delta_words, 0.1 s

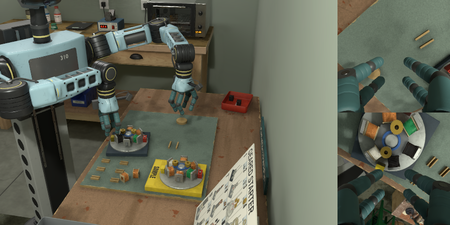R -219 628 1084, 1 100 1, 41 0 -91, 33, tips 19 -24 131, 19 25 131, -19 24 131, -19 -24 131. L 50 603 1196, 0 100 0, -73 -1 -68, 30, tips 18 23 131, 19 -23 131, -19 -23 131, -19 23 131. Base. Camera 733, 0 46 89, 100 1 0

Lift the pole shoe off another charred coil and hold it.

R left 1 down 9 near 4 ccw 5 close 1t500500500i500500500m500500500r500500500 L right 0 close 1m500500500r500500500 B500500500
